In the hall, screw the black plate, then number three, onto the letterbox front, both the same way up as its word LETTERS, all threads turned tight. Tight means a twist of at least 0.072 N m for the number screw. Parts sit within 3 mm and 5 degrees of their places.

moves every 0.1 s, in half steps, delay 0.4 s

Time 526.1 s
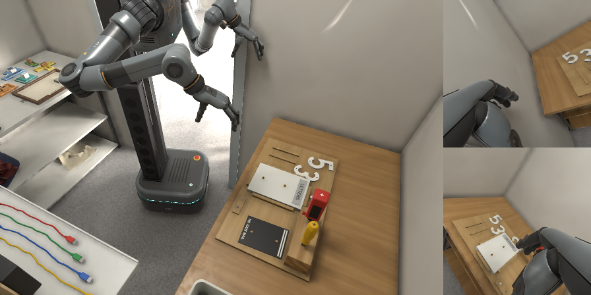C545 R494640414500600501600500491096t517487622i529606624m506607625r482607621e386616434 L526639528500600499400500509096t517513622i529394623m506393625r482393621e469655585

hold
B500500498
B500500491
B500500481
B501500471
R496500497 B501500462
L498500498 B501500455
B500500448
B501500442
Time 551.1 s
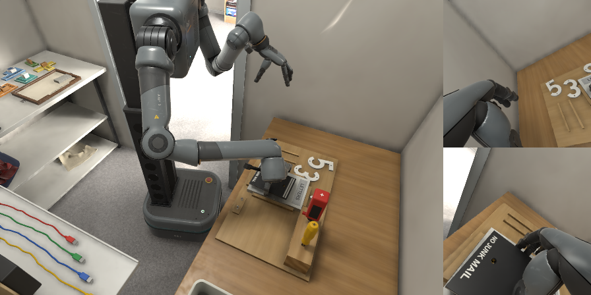C545 R549708410502600506547494588096t517478617i529601624m506601622r481616616e456639386 L548640477500600499401500512096t517513622i529394623m506393625r482393621e493655535

R502508500
R504518501
R502518500
R500512500
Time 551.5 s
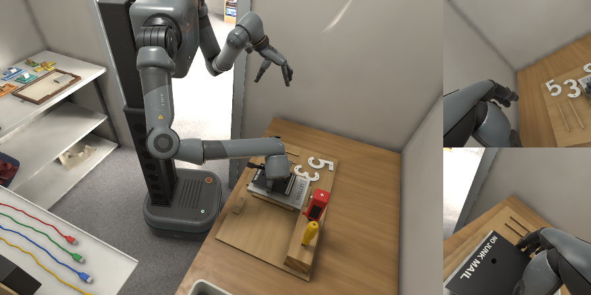C545 R550708412502600507544493589096t517478617i529601624m506601622r481616616e456639386 L548639476500600499401500512096t517513622i529394623m506393625r482393621e493655535

R500506500
hold
hold
hold
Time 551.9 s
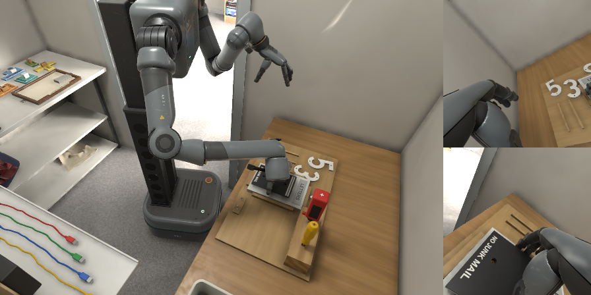C545 R550711412502600507544493589096t517478617i529601624m506601622r481616616e457640387 L548640477500600499401500512096t517513622i529394623m506393625r482393621e493655535

R498504500i500499500m500498500
Ri500500501m500500501
Rt500499500i500501500m500501500r500501499
R498504500502500500500t500497499i500501500m500502500r500502498
Rt500496499i500502500m500502500r500503498
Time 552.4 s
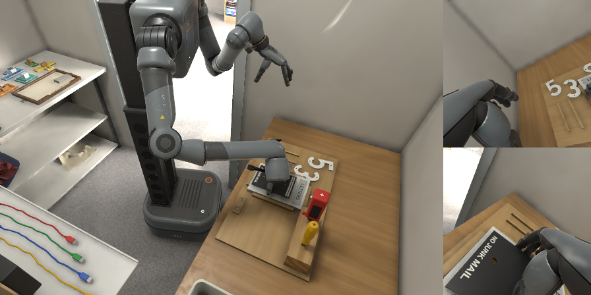C545 R550712412502600506544494589096t517478617i529602624m506601622r481616616e457640387 L548639477500600499401500512096t517513622i529394623m506393625r482393621e493655535

Rt500496499i500503500m500503500r500504498
Rt500492494i501510496m500512498r499508494
Rt500491490i501511494m500516495
Rt501494491i501509494m500517493r500503497
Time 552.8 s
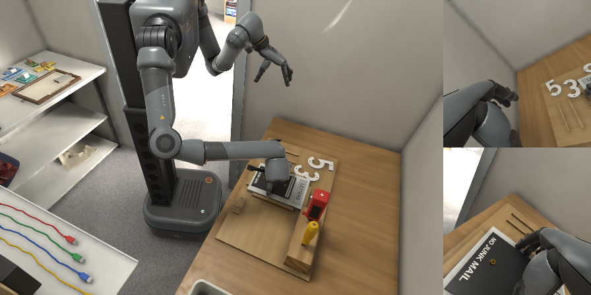C545 R550712412502600507544493589096t517476616i529604624m506603622r481618614e457640387 L548639477500600499401500512096t517513622i529394623m506393625r482393621e493655535

Ri501508495m500506497r500499501
R500488500t500498498m500500499r500497503
R500466500t499499500m500497501r500496503
R500454500t499499502i500500499m500498501r500495503
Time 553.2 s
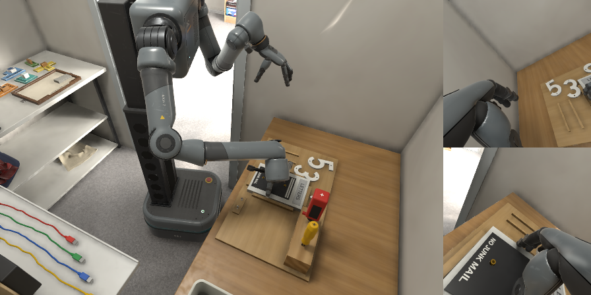C545 R550712412501600507544493589096t517470612i530611621m506616619r480625609e457640387 L548640477500600499401500512096t517513622i529394623m506393625r482393621e493655535

R500454502t499501504r500496503
R500466500t500502504
Rt500503502
R500498500t499499499
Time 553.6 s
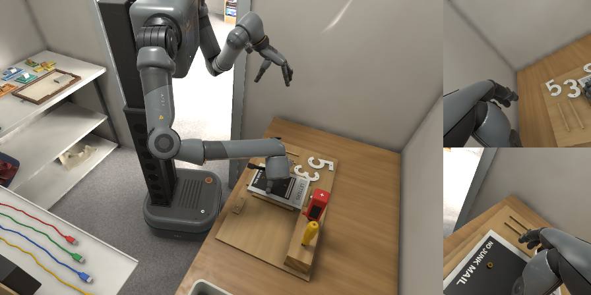C545 R550708412502600507544493589096t517469610i530617617m506619617r481621612e456639386 L548639476500600499401500512096t517513622i529394623m506393625r482393621e493655535

Rt499497498
Rt500501500
Rt505504502i500502499
Rt532523506i501509495m500505499r500502499
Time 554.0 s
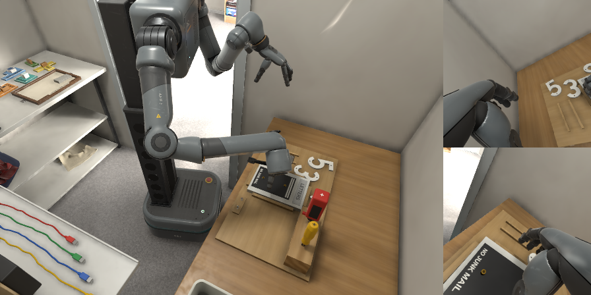C545 R550702412502600507544493589096t518476617i530617617m506618618r481618614e455637384 L548639477500600499401500512096t517513622i529394623m506393625r482393621e493655535

Rt558556496i502514491m500516496r499509496
Rt557587475i502517488m500525491r498517491
Rt520599457i501513490m500528485r498518489
Rt486577460i501509492r498515488
Rt474543477i501507493r499510491
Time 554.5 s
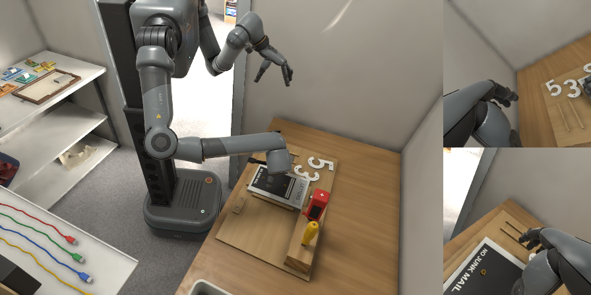C545 R550702412502600507544493589096t526480619i531620615m506619618r481618614e455637384 L548639476500600499401500512096t517513622i529394623m506393625r482393621e493655535

Rt487512495i500501499m500500499
Rt494496506i498479517m500478516r501494506
Rt493481512i494446529m500432521r505455522
Rt482468512i492424523m500402490r508411506
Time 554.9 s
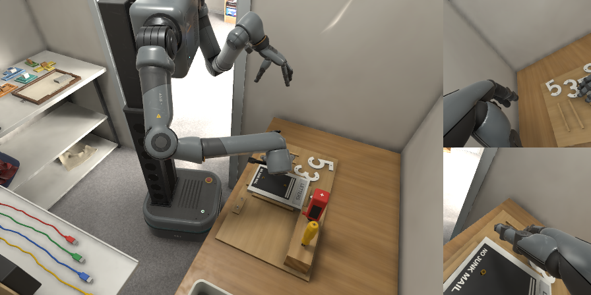C545 R550702412502600507544493589035t572593578i533638601m506652603r479640601e455637384 L548639477500600499401500512096t517513622i529394623m506393625r482393621e493655535

Rt471458503i493428506m500420460r507411466
Rt469461495i496456497m500459453r504444450
Rt479477494
Rt488488494i500496499r500497489
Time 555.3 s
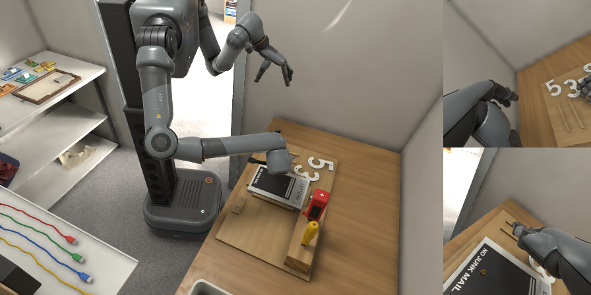C545 R550702412502600507544493589000t559590584i529606623m506606624r481616616e455637384 L548639477500600499401500512096t517513622i529394623m506393625r482393621e493655535

Rt491496496r500499494
R512500502500502500500t491496496m500500499
R531502508498508500500t492497496i501508503r500500497
R556506514498516502500i501509503
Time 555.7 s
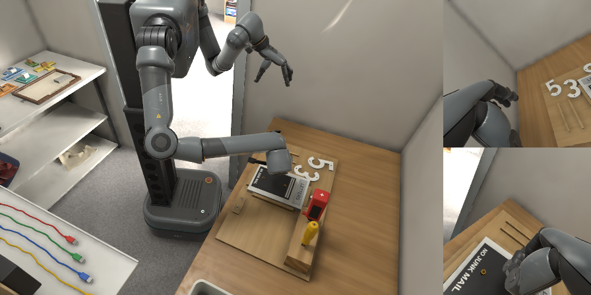C545 R550702412502600507544493589000t535549586i523542622m506544576r487541571e455637384 L548639476500600499401500512096t517513622i529394623m506393625r482393621e493655535

R580508520498524502500t492497496
R597508525496528501500t492497496i501511504
R605508527494528501500t492496497
R603506526494528501500t493497497i501512505
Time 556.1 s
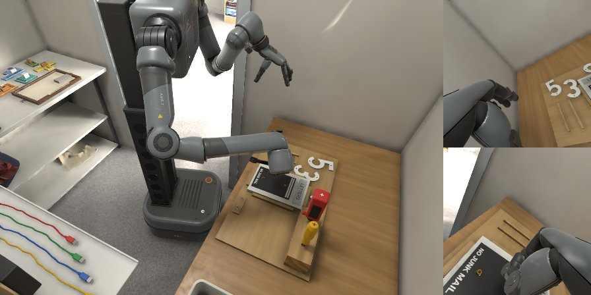C545 R554702413502600506548494588000t535546585i523539620m506544575r487540567e460639386 L547639476500600499401500512096t517513622i529394623m506393625r482393621e493655535

R595506525496528501500t493496497
R580506520496524499500
R556504514496518499500
R533502508498510500500t497499497
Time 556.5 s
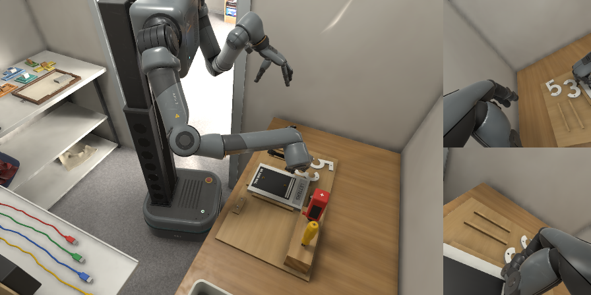C545 R575705418500600503564497576000t535545585i523538620m506544575r487540567e477641394 L548639477500600499401500512096t517513622i529394623m506393625r482393621e493655535

R513502504t498500497i500499500
Rt498501498
hold
Rt498502499
